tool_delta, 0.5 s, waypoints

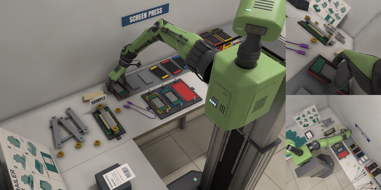R -149 1106 1190, -1 100 1, -80 0 -60, 80, tips 15 0 125, 24 94 126, 6 94 125, -10 41 65. Base. Camera 1128, 0 70 71, 100 1 0

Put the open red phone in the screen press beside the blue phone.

R500500500500500500487t500505500i500494500m500492500r500500499 B500500500
